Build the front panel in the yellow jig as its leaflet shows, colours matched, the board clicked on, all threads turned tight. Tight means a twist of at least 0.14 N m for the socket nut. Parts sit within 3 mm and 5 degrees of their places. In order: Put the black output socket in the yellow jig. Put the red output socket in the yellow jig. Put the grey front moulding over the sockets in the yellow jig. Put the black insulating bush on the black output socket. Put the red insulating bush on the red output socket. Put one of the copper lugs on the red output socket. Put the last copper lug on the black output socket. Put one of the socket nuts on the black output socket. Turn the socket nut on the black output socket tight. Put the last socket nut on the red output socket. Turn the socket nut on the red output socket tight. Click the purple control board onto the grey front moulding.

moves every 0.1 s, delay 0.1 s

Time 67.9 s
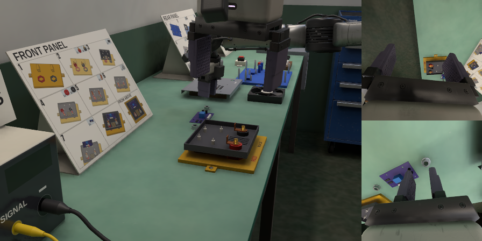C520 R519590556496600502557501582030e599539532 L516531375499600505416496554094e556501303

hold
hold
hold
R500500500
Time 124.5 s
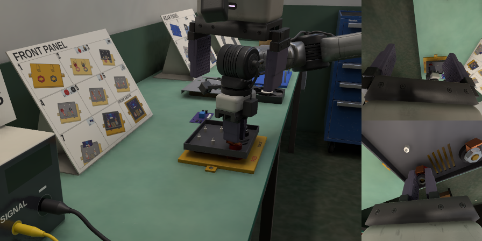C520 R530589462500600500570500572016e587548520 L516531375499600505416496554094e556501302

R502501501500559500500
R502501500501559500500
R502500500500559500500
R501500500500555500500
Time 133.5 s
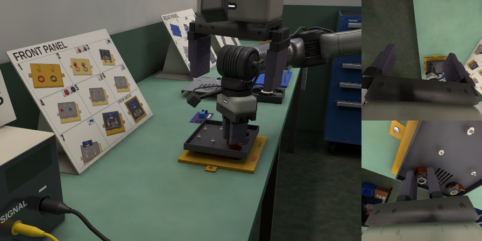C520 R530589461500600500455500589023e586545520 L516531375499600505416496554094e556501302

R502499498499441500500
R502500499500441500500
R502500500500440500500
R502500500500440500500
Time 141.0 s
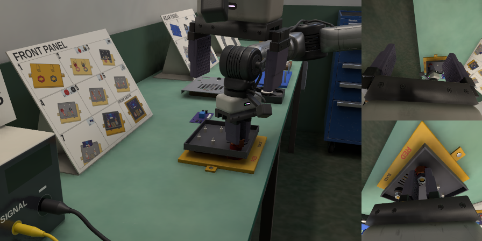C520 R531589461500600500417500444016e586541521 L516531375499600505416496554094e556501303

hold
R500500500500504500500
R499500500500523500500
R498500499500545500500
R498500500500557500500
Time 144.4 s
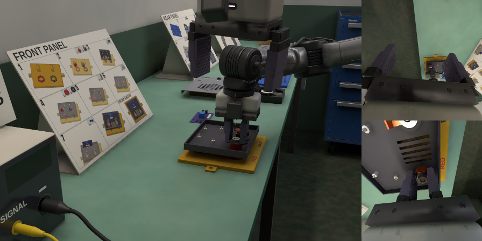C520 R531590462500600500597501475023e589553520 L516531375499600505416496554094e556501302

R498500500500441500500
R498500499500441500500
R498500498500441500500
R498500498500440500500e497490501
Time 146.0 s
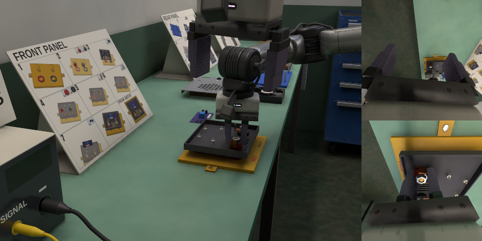C520 R531590461500600500400500505023e586543521 L516531375499600505416496554094e556501302

R502500500500444499500e500491503
R501500501500463499500
R500500501
R500500500500498500500
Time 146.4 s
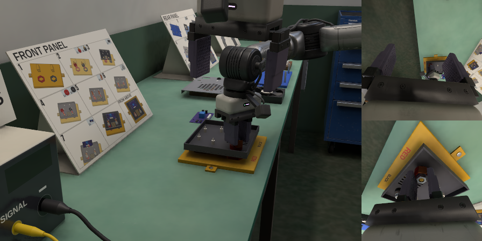C520 R531590461501600501417501445023e585540521 L516531375499600505416496554094e556501302

R500500500500500500486
hold
R500500500
hold
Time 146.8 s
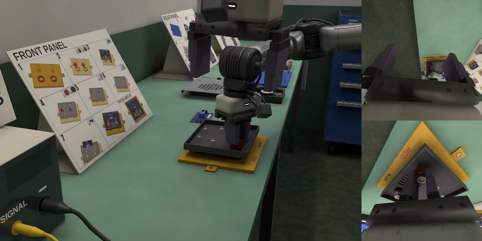C520 R531590461501600501417501444017e585540521 L516531375499600505416496554094e556501302

R500500500500504500500
R499500499500524500500
R499500499500545500500
R498500499500557500500
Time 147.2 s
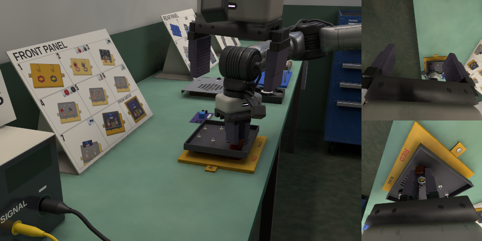C520 R531590461501600500407501464016e585540521 L516531375499600505416496554094e556501303

R498500500500559500500
R497500500500559500500
R497500500500559501500
R497500501500559501500
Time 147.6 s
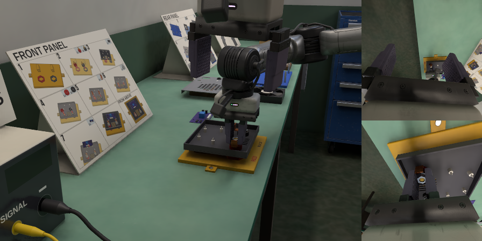C520 R531590461501600500410501544016e586543521 L516531375499600505416496554094e556501303

R497500501500559501500
R497500501500560501500
R498500502500560501500
R498500502500559501500e502503501
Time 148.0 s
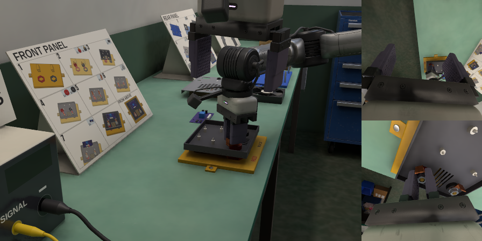C520 R530590461501600500472500596016e586545520 L516532375499600505416496554094e556501303

R498500502500559501500
R499500502500560501500
R499500502500560500500
R499500502500560500500
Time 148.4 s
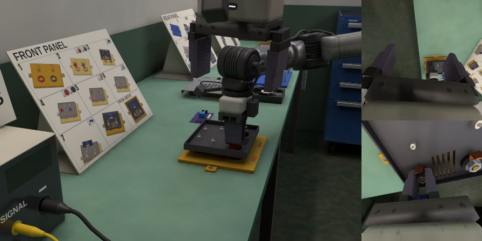C520 R530590462500600499553500585016e587547520 L516532375499600505416496554094e556501302

R500500502500559500500
R500500502501559501500
R501500502501559501500
R501500501501560500500e502505499
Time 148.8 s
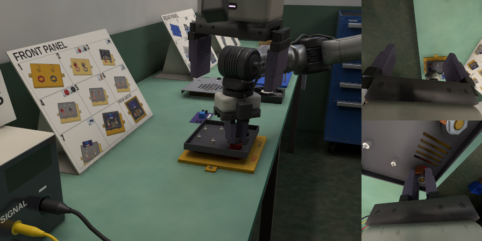C520 R531590462500600500598500518016e588551520 L516531375499600505416496554094e556501302

R501500501500556500500
R500500501500536500500
R500500501500515501500
hold
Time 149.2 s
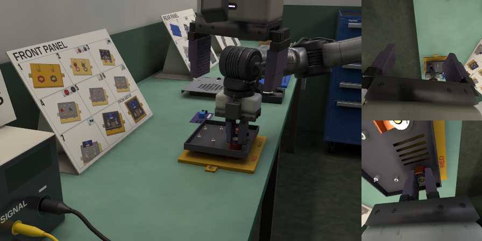C520 R531590462500600500590500456016e589553520 L516532375499600505416496554094e556501302

hold
R499500501501500500510
R499500501501500500507
hold
hold
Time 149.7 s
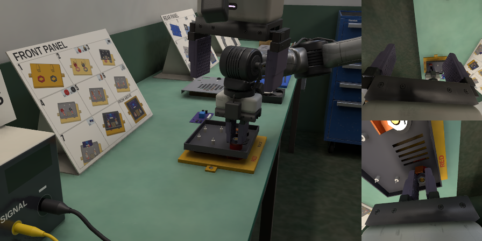C520 R531590462500600500589500455016e589553520 L516531375499600505416496554094e556501302

hold
hold
R500500500500496500500
R499500500500477500500
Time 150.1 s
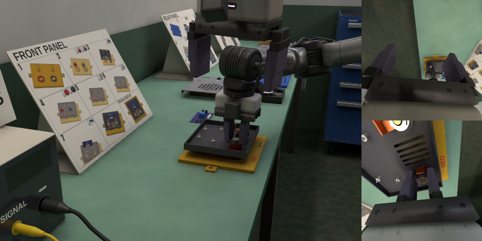C520 R531590462499600501589501455023e589553520 L516531375499600505416496554094e556501302

R499500501500455500500
R498500500500443500500
R498500500500441500500
R498500499500441500500
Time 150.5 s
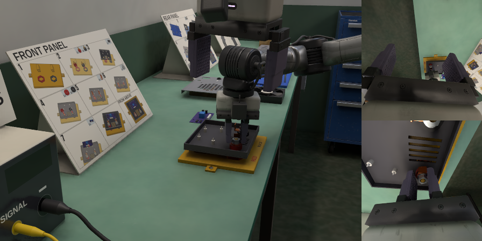C520 R531590463499600500600501505023e588551520 L516531375499600505416496554094e556501302

R498499499500441500500
R499500498500441500500
R499500498500440500500
R499500498500440500500
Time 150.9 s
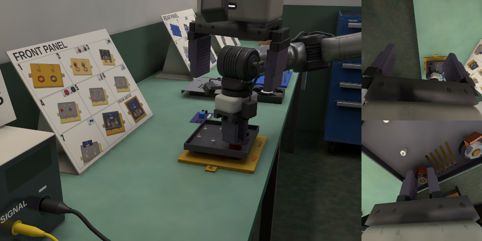C520 R530590462500600500563500578023e587548520 L516531375499600505416496554094e556501302

R499500498500440500500e497491501
R500500498500441500500
R501499499500441500500
R501500498500441500500
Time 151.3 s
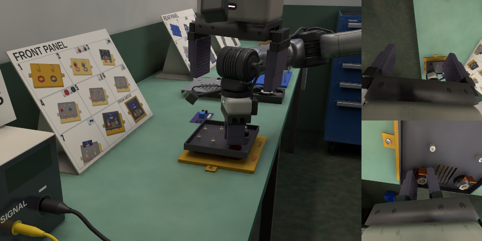C520 R530590461500600500484500599023e586545520 L516532375499600505416496554094e556501302

R501500498500441500500
R501500498500441500500
R502500499500440500500
R502500500500440500500
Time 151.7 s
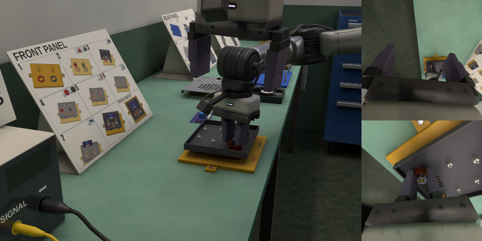C520 R530590461500600500416500555023e586544520 L516531375499600505416496554094e556501303

R502500500500441500500
R502500500500441500500
R502500500500444500500e500492502
R501500501500464500500
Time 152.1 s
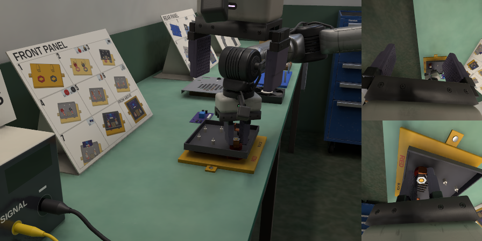C520 R531590460500600500403500474023e586542521 L516531375499600505416496554094e556501303

R501500501500486500500
hold
R500500500500500500486
hold
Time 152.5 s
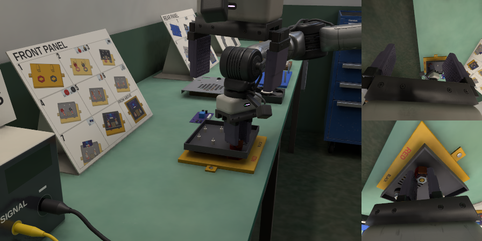C520 R531590461500600500417500445023e586540521 L516531375499600505416496554094e556501302

hold
hold
hold
hold
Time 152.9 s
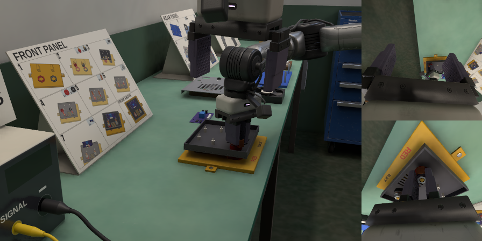C520 R531590461500600500417500445016e586540521 L516531375499600505416496554094e556501302

R500500500500504500500
R499500499500523500500
R498500499500544500500
R498500499500556500500
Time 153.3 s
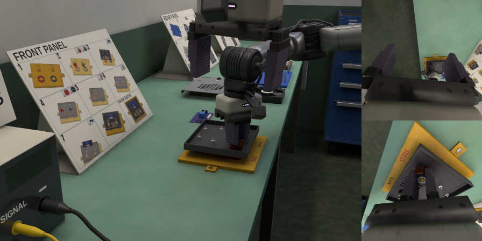C520 R531590461500600500407500463016e586540521 L516531375499600505416496554094e556501302

R498500499499559500500
R497500500499560500500
R497500500500560500500
R497500500500559500500
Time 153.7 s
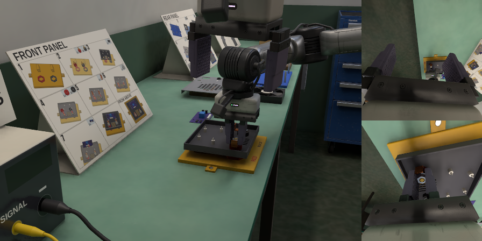C520 R531590461501600500410501544016e586543521 L516531375499600505416496554094e556501302

R497500501500559501500
R497500501500559501500e502503501
R498500502500559501500
R498500502500560501500
